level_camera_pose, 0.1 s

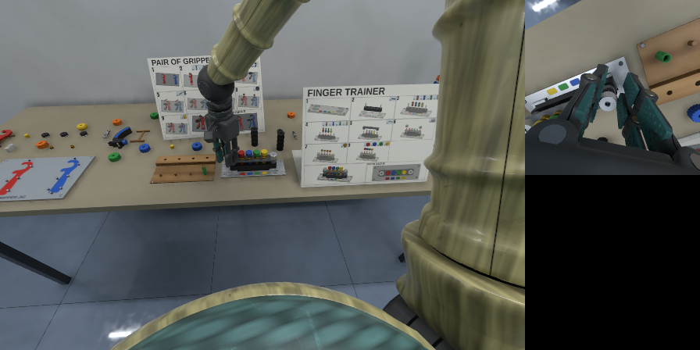R -113 432 500, -1 100 1, -82 -1 58, 24. Base. Head -17 46. Camera 512, 0 72 70, 100 0 0
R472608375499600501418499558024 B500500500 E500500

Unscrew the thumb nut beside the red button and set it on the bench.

R471608376499600501435499576039
